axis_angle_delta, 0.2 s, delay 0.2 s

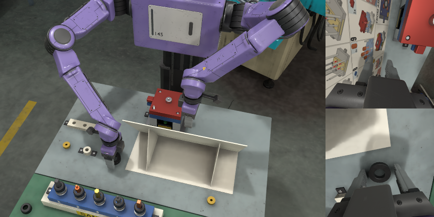R 504 -144 835, 0 0 -100, 100 0 0, 68. L 367 123 994, 0 0 -100, -100 6 0, 32. Base. Camera 1134 222 1975, -62 -17 -77, -26 97 0

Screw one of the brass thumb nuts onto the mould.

right position: 0.0 0.0 0.0; gripper: 4.1
left position: 0.0 0.0 0.0; rotation: 0.01 -1.00 0.00 0.1
base: 0.0 0.0 0.0
